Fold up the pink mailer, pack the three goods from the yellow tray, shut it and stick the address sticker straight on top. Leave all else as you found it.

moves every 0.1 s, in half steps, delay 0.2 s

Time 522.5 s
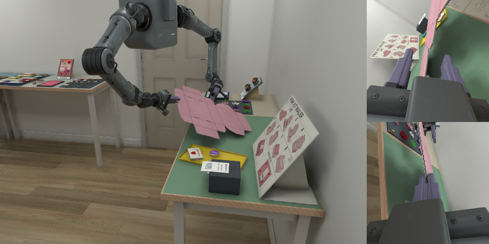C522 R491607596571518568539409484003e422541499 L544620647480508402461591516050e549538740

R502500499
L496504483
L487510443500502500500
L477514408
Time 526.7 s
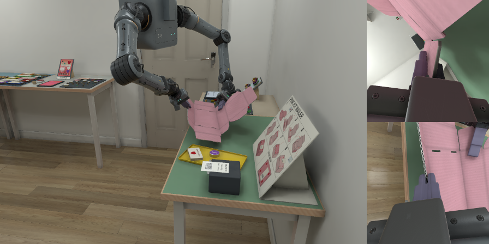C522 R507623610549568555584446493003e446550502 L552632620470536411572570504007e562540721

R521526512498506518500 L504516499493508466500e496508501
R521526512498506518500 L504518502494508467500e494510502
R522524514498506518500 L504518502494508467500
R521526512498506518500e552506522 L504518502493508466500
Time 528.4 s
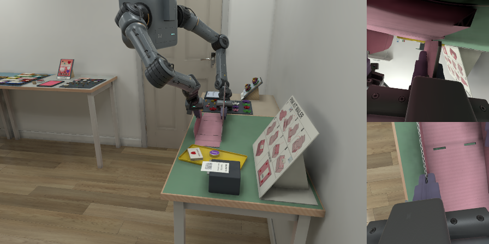C522 R520640617523585547597482484003e476556517 L556644621484539409599500483007e559547718

hold
hold
hold
hold
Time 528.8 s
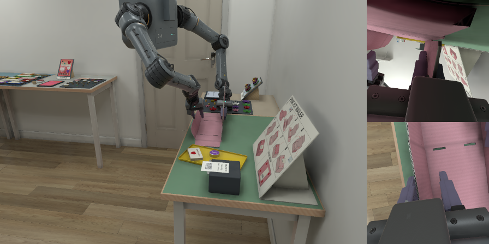C522 R520641617523585547597482484041e475556517 L556644621484539409599500483007e559547718

R518494497499500496500
R553484495498500490500
R572484491497500485500
R565492489497500482500
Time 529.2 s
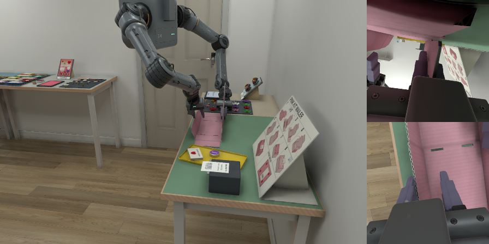C522 R522640617525585547597480484041e476556517 L556644621484539409599500483007e559547718

R555502488498502480500
R548510491498502480500e501502504
R537516494497502482500
R527516496497500485500
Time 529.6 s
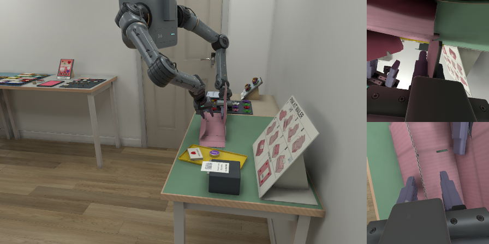C522 R535639615535582545594468485041e478555518 L557644621485539409599499483007e559547718

R519520496498500490500
R518528497
R517532496
R515532497
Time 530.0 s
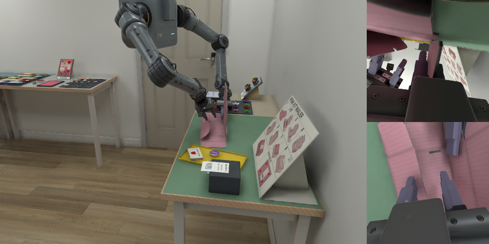C522 R538640614540580545591462486042e478556519 L557644621486539409599499484007e559547718

hold
hold
hold
R512528496498502494500
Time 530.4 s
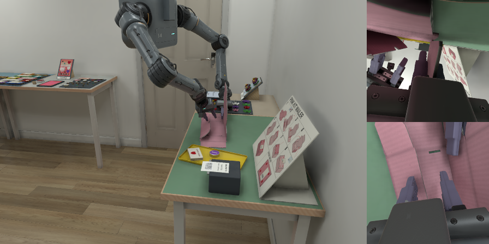C522 R538641614540580545591462486041e478556519 L557644621485539409599499484007e559547718

R512528496
hold
R510528498
hold
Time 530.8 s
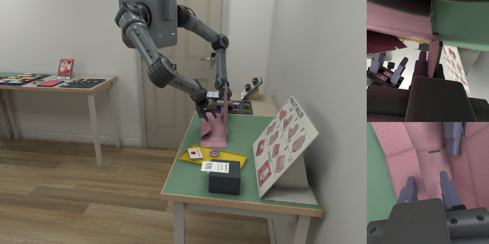C522 R538641614541579545591461486041e478557519 L557644621485539409599499484007e559547718

hold
R510528498
R510528498
R510528498
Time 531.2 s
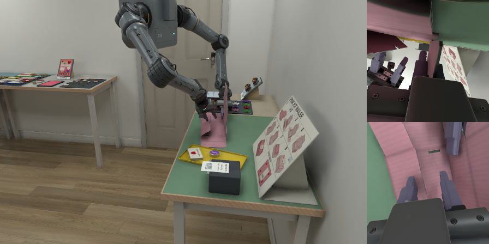C522 R539642614541579545591461486041e478557519 L557644621485539409599499484007e559547718

hold
R510528498
hold
R509528499
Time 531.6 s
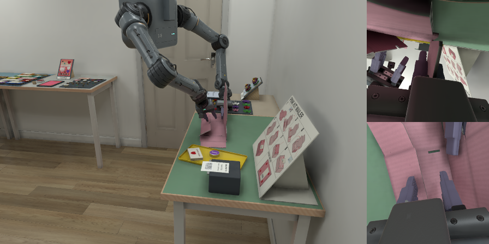C522 R539642614541579545591461486041e478557519 L557644621485539409599499484007e559547718

hold
R509528499
hold
hold
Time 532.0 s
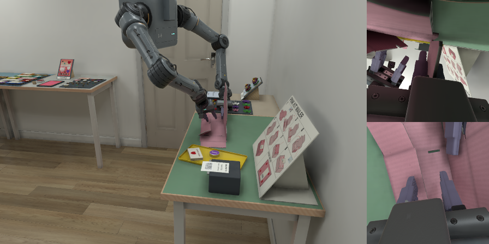C522 R539642614541579545591461486041e478557520 L557644621485539409599499484007e559547718

R508528497
hold
R506528498
hold
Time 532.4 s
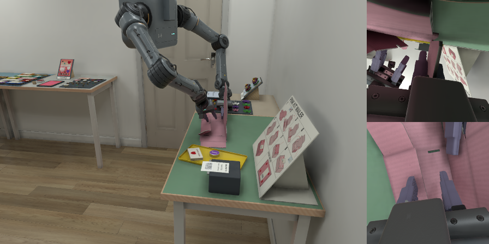C522 R539642614541579545591461486040e478557520 L557644621485539409599499484007e559547718

R506528498
hold
R506528498
hold
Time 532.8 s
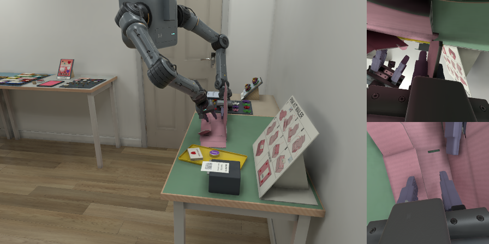C522 R539643614541579545591461486040e478557520 L557644621485539409599499484007e559547718

R506528498
hold
R506528498
hold
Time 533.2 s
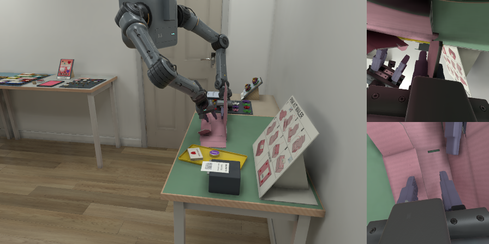C522 R539643614541579545591461485040e478557520 L557644621485539409599499484007e559547718

R504528499498502497500
hold
R504528499
hold
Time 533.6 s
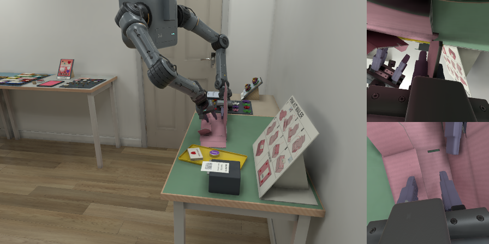C522 R539643614542579545591461485040e478558520 L557644621485539409599499484007e559547718

hold
hold
hold
hold
